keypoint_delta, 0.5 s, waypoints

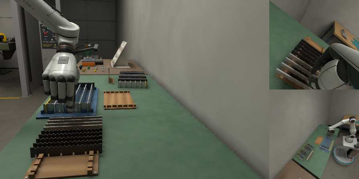R -225 257 686, 0 100 0, 13 0 -99, 1, tips 21 50 177, 23 83 178, 9 62 106, -14 57 94, -30 56 85. Base. Camera 344, 1 26 96, 100 -2 0

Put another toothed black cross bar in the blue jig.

R533508354500499500501499500t500500500i499500500m500499499r500500500l501500500 B500500500
